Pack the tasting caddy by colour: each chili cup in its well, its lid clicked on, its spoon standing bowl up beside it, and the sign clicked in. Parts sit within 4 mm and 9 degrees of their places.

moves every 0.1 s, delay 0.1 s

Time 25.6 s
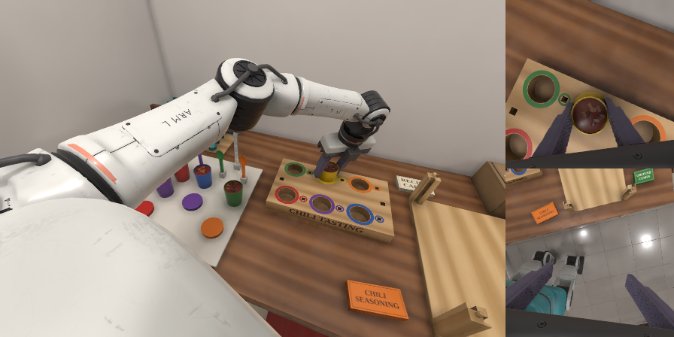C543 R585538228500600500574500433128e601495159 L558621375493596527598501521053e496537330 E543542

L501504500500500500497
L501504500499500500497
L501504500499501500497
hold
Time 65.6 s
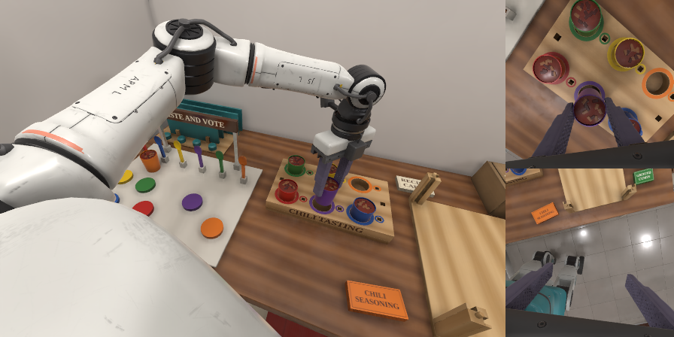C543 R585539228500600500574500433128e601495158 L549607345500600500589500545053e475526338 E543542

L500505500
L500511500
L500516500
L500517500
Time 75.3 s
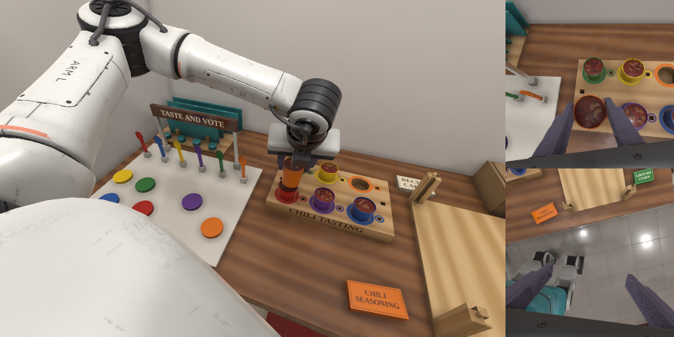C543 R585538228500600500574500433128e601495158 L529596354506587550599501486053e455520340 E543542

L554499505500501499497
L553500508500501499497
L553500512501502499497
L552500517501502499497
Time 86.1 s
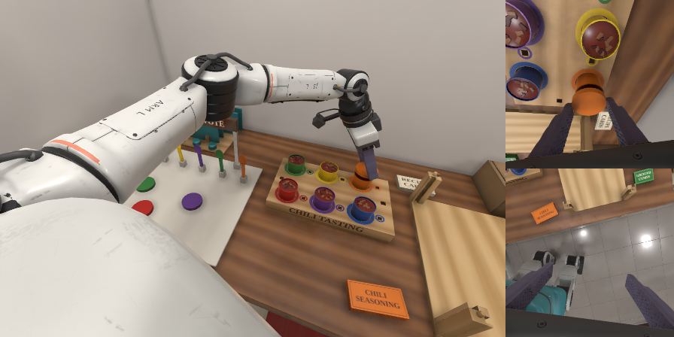C543 R585538228500600500574500433128e601495158 L583606364547588498505500600059e483537336 E543542

hold
L500505501
L501509501
L501509501
L500508501
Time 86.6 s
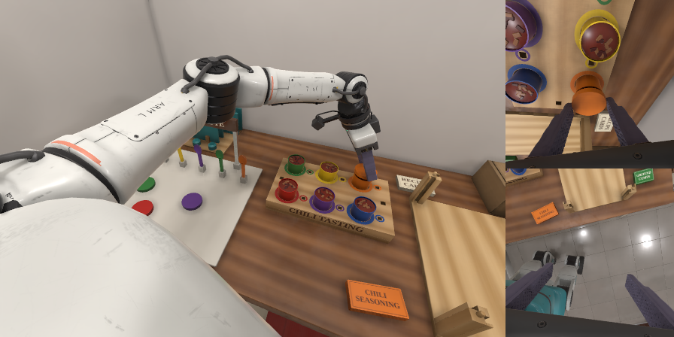C543 R585538228500600500574500433128e601495158 L583608364547588498505500600059e484538336 E543542

L500508500
L500507500
L501506500
L501508500
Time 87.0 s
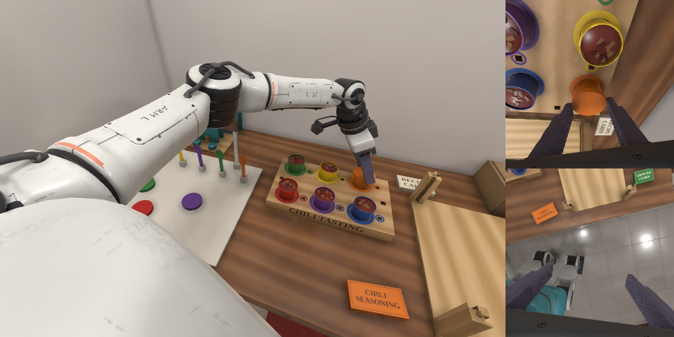C543 R585538228500600500574500433128e601495158 L583611364547588498505500600059e484540336 E543542

L502511500
L502513500
L502514500
L502515500
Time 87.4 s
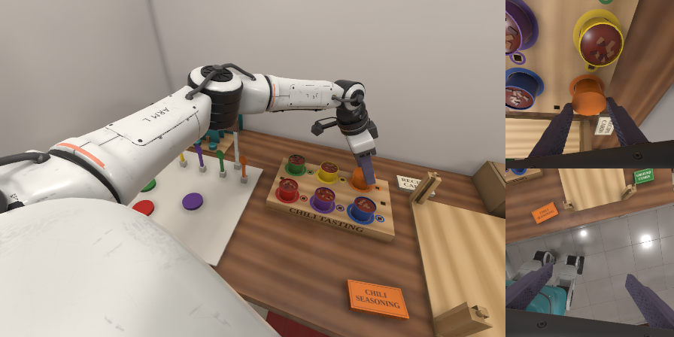C543 R585538228500600500574500433128e601495159 L584612365548588498505500600059e485541336 E543542

hold
hold
L501508500
L499502500500501501513
L499501500
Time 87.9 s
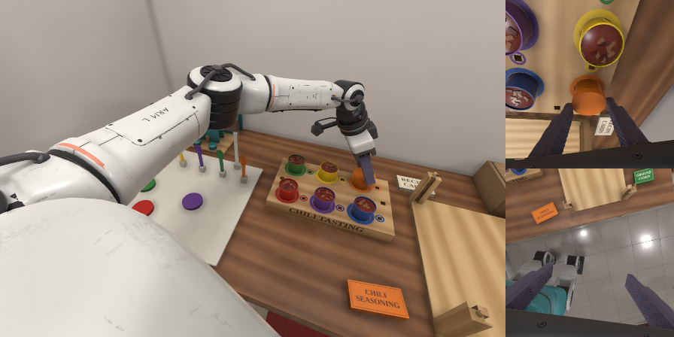C543 R585538228500600500574500433128e601495159 L584612365547588498505500600059e484540336 E543542

L500500500
hold
hold
L500500500
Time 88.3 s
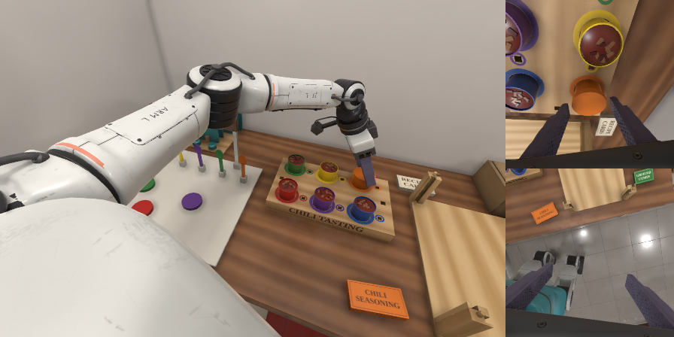C543 R585538228500600500574500433128e601495158 L583612364547588497506500600072e484540336 E543542

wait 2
L499490500
L495480498500500501500
L480477491500500502500e478478509
L462482483500500504500
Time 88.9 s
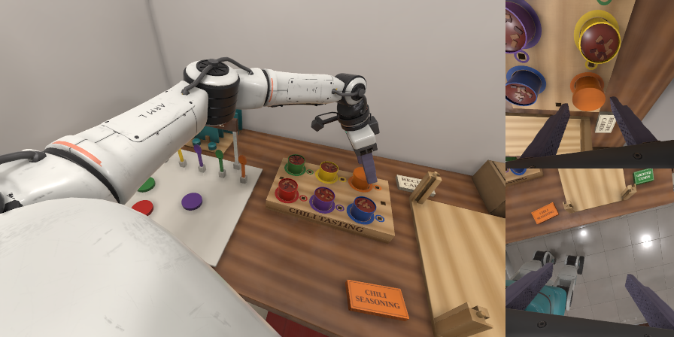C543 R585538228500600500574500433128e601495158 L582607364546589498506500600072e483538336 E543542

L451490479500500504500
L447498479500500505500
L446501482500500506500
L445501485499500507500
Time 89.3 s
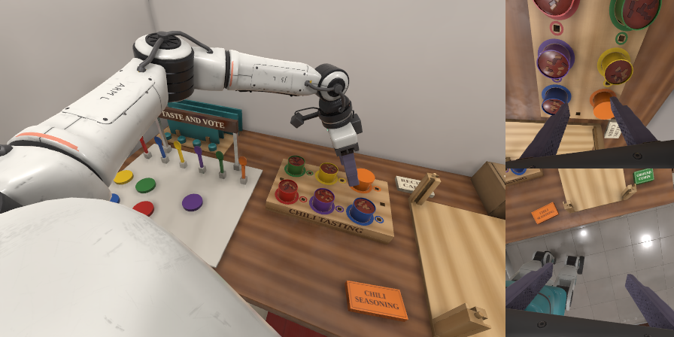C543 R585539228500600500574500433128e601495158 L561603355541591499505499600072e458529342 E543542

L443502488499500507500
L442502490499500507500e456493496
L442501492500500507500
L443501493500501507500
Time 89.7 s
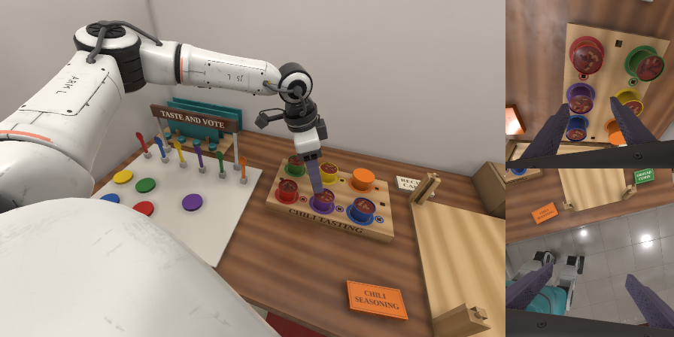C543 R585539228500600500574500432128e601495158 L539604351533594499505499600072e444526341 E543542

L442502494499501508500
L442502494499500508500
L442501495500500508500
L442501497500500508500
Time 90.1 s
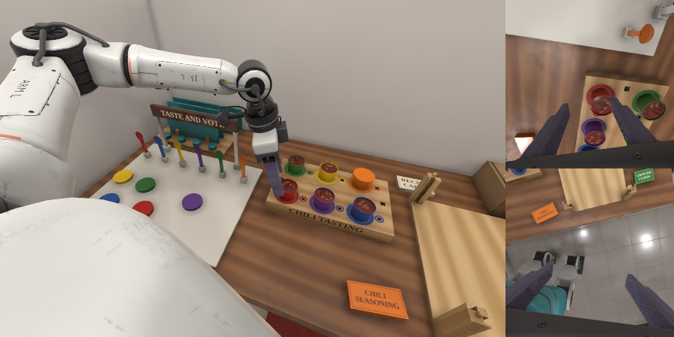C543 R585538228500600500574500433128e601495158 L514604348524597499505500600072e425528336 E543542

L442501498500500508500
L441501499500500507500
L441500502500500507500
L442501505500500507500
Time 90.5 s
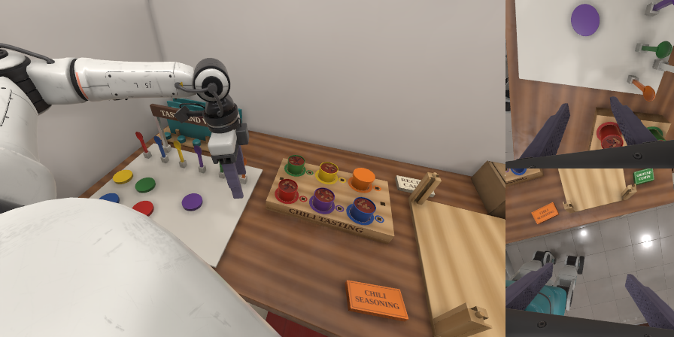C543 R585538228500600500574500433128e601495158 L489604347514599500505499600072e407534327 E543542

L444504509500501507500
L446509512500501507500
L455523511500500506500e484514480
L467536508500499505500e490511487
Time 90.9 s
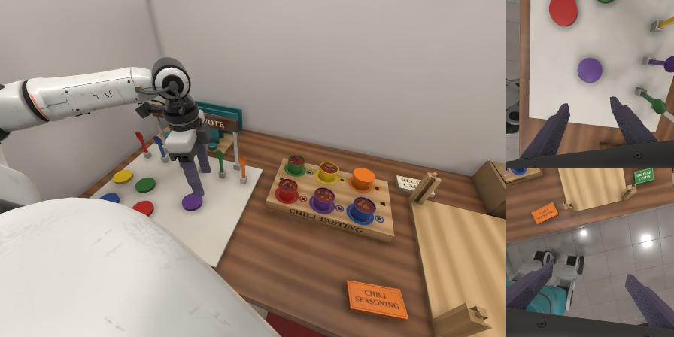C543 R585538228500600500574500433128e601495158 L465606350505600500506500600072e394541316 E543542

L482535505
L492526501500500502500
L498514500
hold
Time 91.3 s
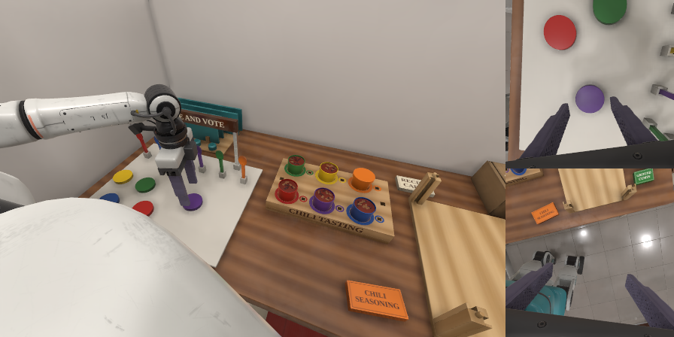C543 R585538228500600500574500433128e601495158 L455619352501600500505500600072e392544312 E543542

hold
hold
L501505500
L501511500
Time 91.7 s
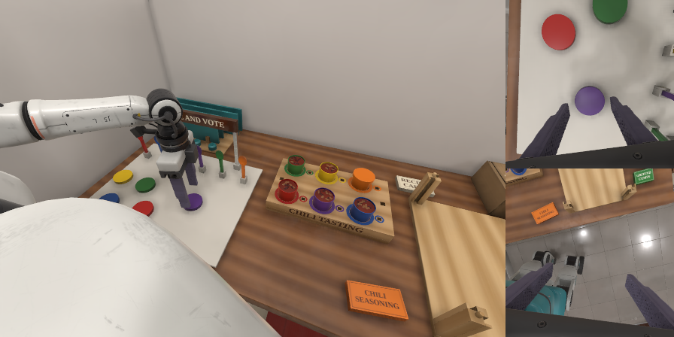C543 R585538228500600500574500433128e601495158 L455621352500600500505500600072e392543313 E543542

L501516500
L500517500
L500514500
L500509500
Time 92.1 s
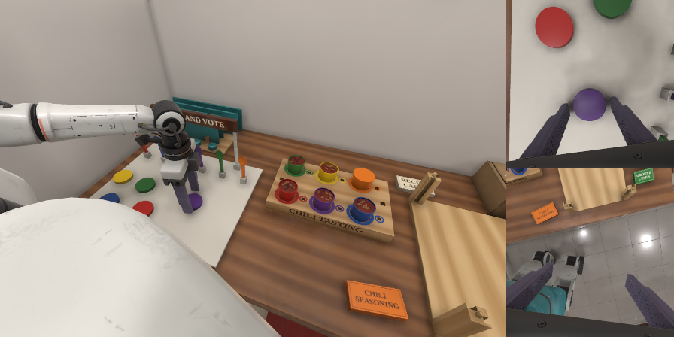C543 R585538228500600500574500433128e601495158 L456627352500600500505500600072e393543314 E543542

L500504500
hold
hold
L500500500500500500480
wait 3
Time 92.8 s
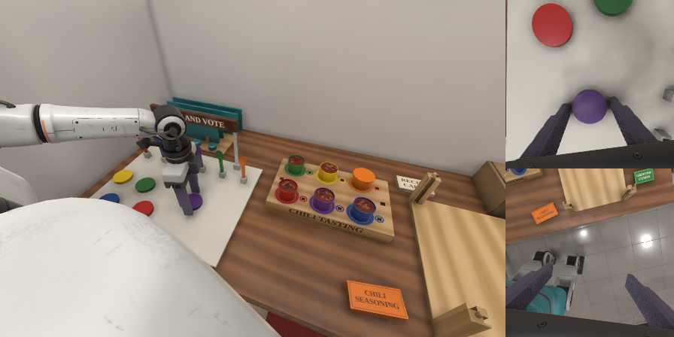C543 R585538228500600500574500433128e601495158 L456629352500600500505500600072e393542315 E543542

hold
hold
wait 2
L500491500500500500490
L501480500
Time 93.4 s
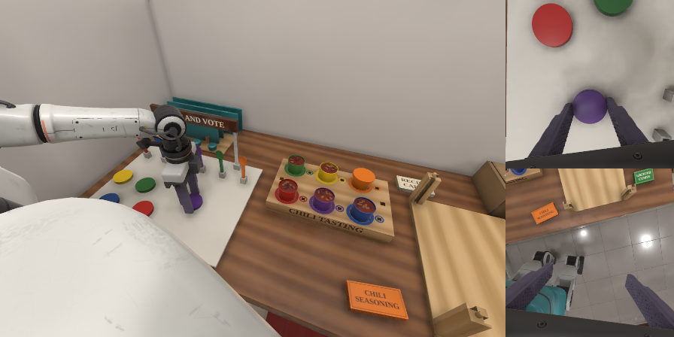C543 R585538228500600500574500433128e601495158 L456629352500600500505500600059e393542315 E543542

L506466500
L513457499
L523457498
L533463497
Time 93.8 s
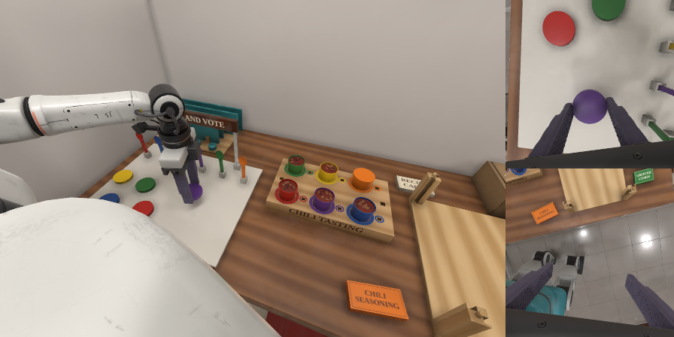C543 R585538228500600500574500433128e601495158 L458615352501600500505500600059e393542314 E543542

L543473497
L548482497
L551491496
L552496496
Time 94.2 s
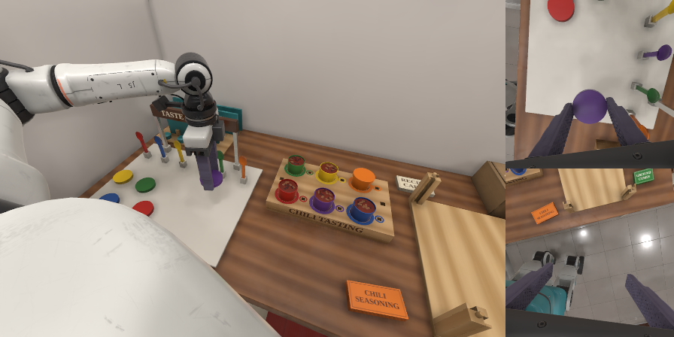C543 R585538228500600500574500433128e601495158 L476603351499600500505500600059e405535326 E543542

L552499496
L552500496e547484519
L552500496
L552500497
